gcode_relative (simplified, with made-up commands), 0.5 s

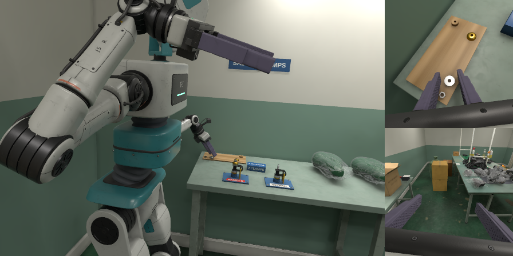R 398 -380 1303, 96 -1 -29, -4 -99 -11, 128. L 192 659 780, 46 36 -81, 62 -78 0, 39. Base. Camera 376 -888 1285, -20 95 -22, 98 21 5

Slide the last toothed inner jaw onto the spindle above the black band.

T2 G91 G1 X-0.4 Y-0.3 Z-3.1 A0.0 B-0.1 C0.1 S39.4
